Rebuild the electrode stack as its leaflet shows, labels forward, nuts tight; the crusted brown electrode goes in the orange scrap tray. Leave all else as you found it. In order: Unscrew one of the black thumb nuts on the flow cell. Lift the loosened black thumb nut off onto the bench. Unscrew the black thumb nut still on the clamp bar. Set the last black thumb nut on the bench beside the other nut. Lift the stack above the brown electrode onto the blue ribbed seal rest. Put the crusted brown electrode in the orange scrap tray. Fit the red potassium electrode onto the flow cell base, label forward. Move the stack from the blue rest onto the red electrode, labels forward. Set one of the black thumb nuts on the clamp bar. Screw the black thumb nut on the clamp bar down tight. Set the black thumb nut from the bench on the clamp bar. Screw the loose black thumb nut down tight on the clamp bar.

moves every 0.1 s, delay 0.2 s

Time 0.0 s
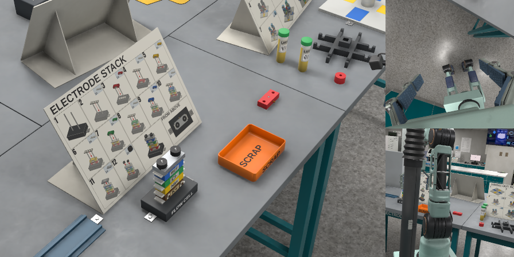C542 R619733516500600501495499600138e707659527

hold
B501501499
B503503497
B506506495
B509509492
B512512489
B515515487
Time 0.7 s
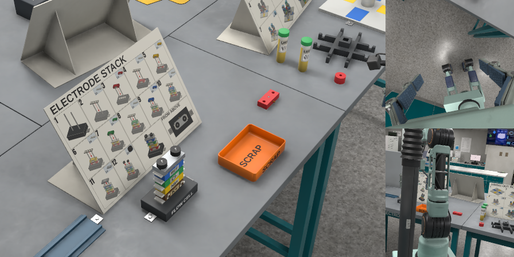C542 R617733516500600500496500600138e705659526

B517518484
B520520482
B523522480
B526525477
B527527475
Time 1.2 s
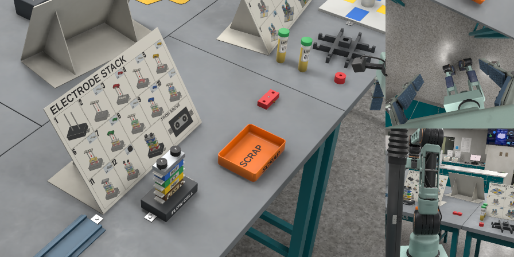C542 R608733512500600500502500600138e697659518

B529529473
B532531472
B533532470
B535534469
B536535467
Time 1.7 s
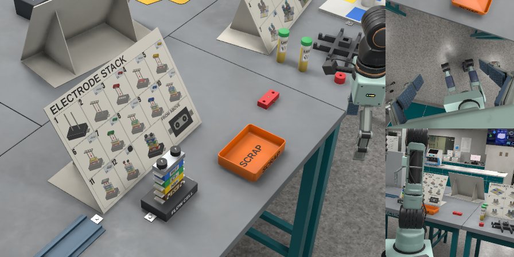C542 R589733508500600500513500599138e677659503

B537536467
B538537466
B539537466
B539538465
B540539464
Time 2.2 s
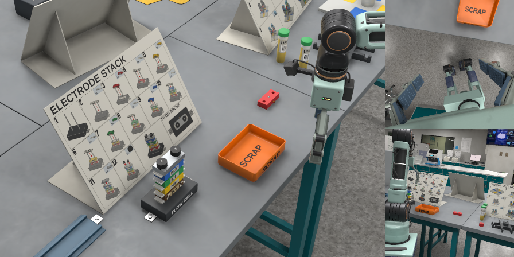C542 R570733505500600500524500597138e659659491

B539538465
B539537465
B538537466
B538537466
B536535468
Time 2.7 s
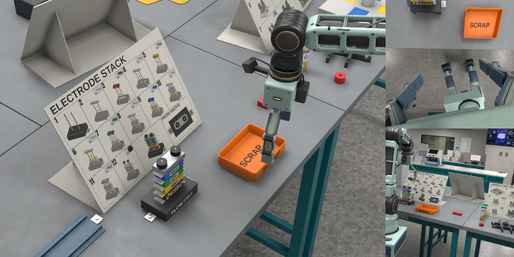C542 R547733506500600500537500593138e634659480

B535533469
B534533469
B532532471
B530530473
B528528475
